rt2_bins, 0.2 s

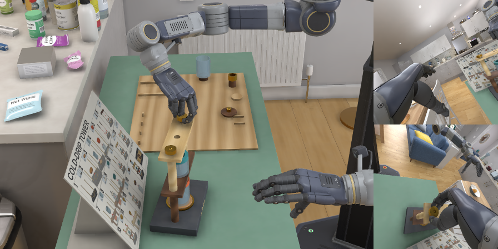R 492 -432 273, -1 -4 -100, 15 99 -4, 22, tips 14 28 124, 24 65 125, 6 65 125, -10 40 63, -21 39 57. L 712 -67 288, 26 -68 -69, -43 56 -71, 96, tips 15 12 123, 21 -106 124, 4 -106 125, -13 -107 122, -28 -104 102. Base. Camera 1501 204 1013, -72 -44 -54, -51 86 -3

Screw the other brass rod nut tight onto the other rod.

0 128 128 128 128 129 55 238 128 128 128 128 127 129 128 128 128 128 128 126 128 128 127 128 128 128 128 128 128 0 128 128 128 128 128 128 128 128 128 128 128 128 128 128 128 128 128 128
